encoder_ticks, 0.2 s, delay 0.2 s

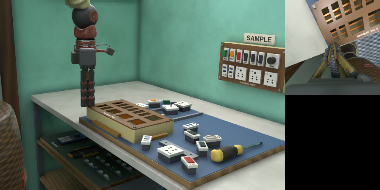R joints -37 2 39 108 0 31 -146, 385 265 82, 1 1 -100, 5 -100 -1, 7. Torso joints 218. Camera 304 -818 380, 24 94 -25, 97 -24 2
1632,2072,2491,3273,2050,2396,385,7,218

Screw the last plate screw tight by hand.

1632,2073,2492,3272,2057,2393,554,0,217
